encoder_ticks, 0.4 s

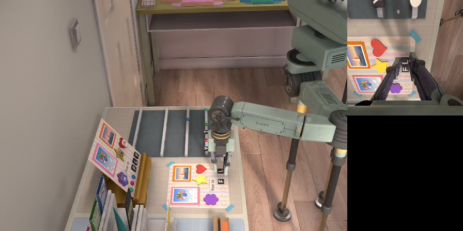R joints -81 98 81 117 79 94 75, 621 155 32, 0 0 -100, -93 38 0, 21. Torso joints 558. Base. Camera 1050 1100 1031, -22 -77 -60, -95 32 -6
1126,3161,2974,3385,2945,3117,2898,21,558,0,0,2048

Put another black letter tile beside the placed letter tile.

1123,3151,2993,3392,2964,3105,2898,16,558,0,0,2048
